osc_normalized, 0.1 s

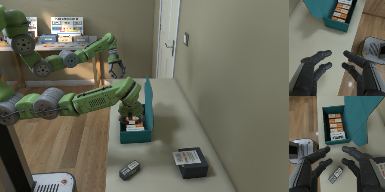R 639 -178 1031, 7 50 -86, 99 -11 2, 29, tips 19 -24 147, 18 21 147, -18 20 147, -18 -21 147. L 578 374 989, 20 -46 -86, -95 -31 -5, 29, tips 18 24 147, 18 -21 147, -18 -20 146, -18 21 147. Base. Camera 599 -956 1604, 10 86 -50, 99 -11 2

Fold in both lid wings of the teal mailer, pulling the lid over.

[0.084, 0.003, 0.035, 0.011, -0.040, -0.011, 0.63, 0.000, 0.011, 0.006, 0.000, 0.035, 0.012, 0.000, 0.040, 0.012, 0.000, -0.042, 0.012, 0.116, -0.084, 0.060, -0.007, -0.025, -0.081, 0.62, 0.000, -0.009, 0.006, 0.000, -0.036, 0.012, 0.000, -0.044, 0.013, 0.000, 0.039, 0.012, 0.000, 0.000, 0.000]
